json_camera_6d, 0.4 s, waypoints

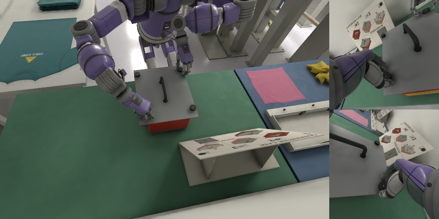R -91 23 705, -3 54 84, 95 28 -15, 33, tips 10 20 124, 23 68 125, 6 68 125, -10 40 66. L 92 -212 859, -3 53 84, -44 -77 47, 35, tips 23 -19 125, 24 -68 125, 6 -69 125, -10 -40 66. Base. Camera 731, 2 -54 -84
{"right": {"position": [-0.091, 0.023, 0.705], "rotation": [0.320, -0.794, 0.516, 0.947, 0.283, -0.152], "gripper": 0.033, "thumb": [0.010, 0.020, 0.124], "index": [0.023, 0.068, 0.125], "middle": [0.006, 0.068, 0.125], "ring": [-0.010, 0.040, 0.066]}, "left": {"position": [0.092, -0.212, 0.859], "rotation": [-0.899, 0.354, -0.257, -0.437, -0.768, 0.469], "gripper": 0.035, "thumb": [0.023, -0.019, 0.125], "index": [0.024, -0.068, 0.125], "middle": [0.006, -0.069, 0.125], "ring": [-0.010, -0.040, 0.066]}, "base": [0.000, 0.000, 0.000]}

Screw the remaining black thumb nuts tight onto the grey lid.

{"right": {"position": [-0.099, 0.024, 0.706], "rotation": [0.319, -0.799, 0.510, 0.947, 0.283, -0.150], "gripper": 0.029, "thumb": [0.017, 0.026, 0.125], "index": [0.024, 0.069, 0.125], "middle": [0.007, 0.071, 0.126], "ring": [-0.010, 0.040, 0.066]}, "left": {"position": [0.085, -0.216, 0.863], "rotation": [-0.898, 0.359, -0.253, -0.438, -0.766, 0.471], "gripper": 0.028, "thumb": [0.013, -0.027, 0.123], "index": [0.025, -0.069, 0.125], "middle": [0.006, -0.069, 0.125], "ring": [-0.010, -0.040, 0.066]}, "base": [0.000, 0.000, 0.001]}
